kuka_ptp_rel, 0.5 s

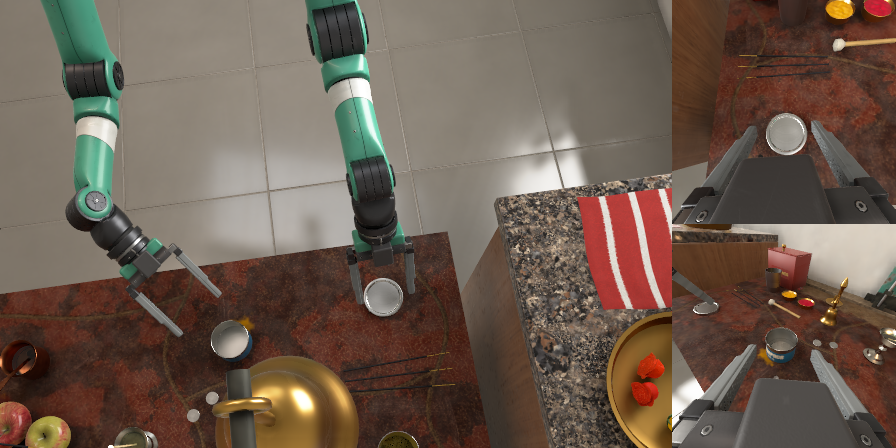R joints 13 20 74 51 -52 -61, 548 -176 823, 77 45 -46, 51 -86 0, 80. L joints -5 49 35 1 -53 -1, 606 147 789, 52 -5 -85, -10 -100 0, 80. Torso joints 230. Base. Camera 870 26 1954, -33 6 -94, 29 96 -4

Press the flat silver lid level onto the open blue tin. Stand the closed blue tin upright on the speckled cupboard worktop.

R: PTP_REL {A1 0.09, A2 -0.04, A3 0.85, A4 -0.43, A5 -0.59, A6 0.72}
L: PTP_REL {A1 0.00, A2 -0.34, A3 1.57, A4 -0.01, A5 -1.23, A6 0.01}
SET_torso({t1 -14.5})
